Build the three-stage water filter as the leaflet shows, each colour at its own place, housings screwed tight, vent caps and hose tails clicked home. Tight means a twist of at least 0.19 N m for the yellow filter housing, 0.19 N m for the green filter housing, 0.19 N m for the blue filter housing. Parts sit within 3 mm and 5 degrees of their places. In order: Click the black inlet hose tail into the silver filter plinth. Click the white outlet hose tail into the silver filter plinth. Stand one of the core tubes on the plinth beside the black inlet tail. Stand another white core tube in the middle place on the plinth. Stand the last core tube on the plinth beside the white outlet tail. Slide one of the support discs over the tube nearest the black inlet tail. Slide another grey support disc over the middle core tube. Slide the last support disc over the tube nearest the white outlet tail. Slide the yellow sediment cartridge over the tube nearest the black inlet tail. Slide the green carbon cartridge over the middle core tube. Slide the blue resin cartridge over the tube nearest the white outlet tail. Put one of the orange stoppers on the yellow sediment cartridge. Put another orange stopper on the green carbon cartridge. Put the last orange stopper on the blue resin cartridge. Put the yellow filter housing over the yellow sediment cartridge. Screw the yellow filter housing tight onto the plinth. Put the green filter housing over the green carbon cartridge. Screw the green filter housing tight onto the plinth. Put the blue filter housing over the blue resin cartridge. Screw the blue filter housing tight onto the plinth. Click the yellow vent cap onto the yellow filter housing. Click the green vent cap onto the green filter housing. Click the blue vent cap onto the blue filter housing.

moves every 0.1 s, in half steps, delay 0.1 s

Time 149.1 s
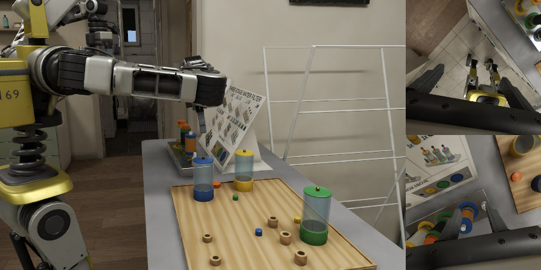C515 R500563519514599499495500400047e501518448 L404512561500600500571500430110e337471584

R524548419500580500500
R520548419500580500500
R518550419500578500500e491504433
R516554419500570500500
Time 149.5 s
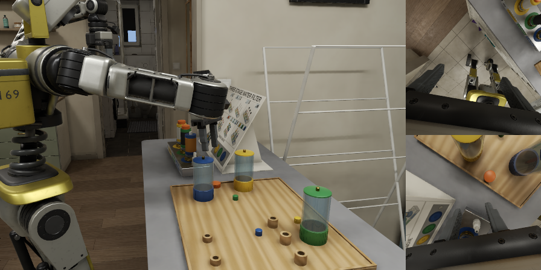C515 R504573503512599492445500417047e501522434 L404512561500600500571500430110e337471584

R513556423500558500500
R510554445500534500500
R504546468500512500500
R501528486
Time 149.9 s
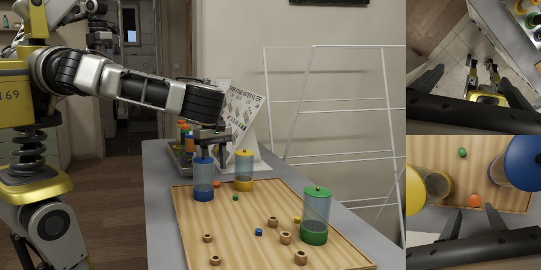C515 R508586485507599488412500453047e498523421 L404512561500600500571500430110e337471584

R500510496
R502500500500500500500
hold
hold
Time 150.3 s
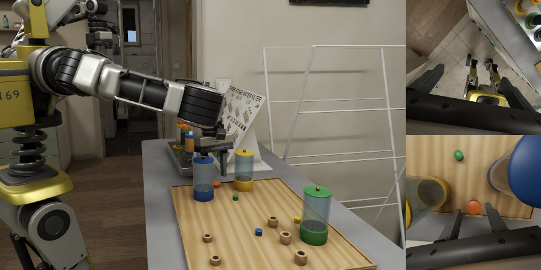C515 R508590484506599488411500454047e497523419 L404512561500600500571500430110e337471584

hold
R498516502
R498530502
R498530502
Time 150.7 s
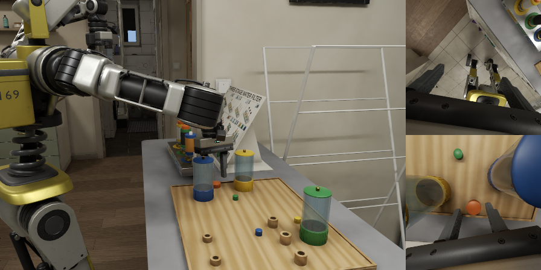C515 R508592484506599488411500454047e497524420 L404512561500600500571500430110e337471584

R500522500
R500510500
R500502500
R500500500500500500479
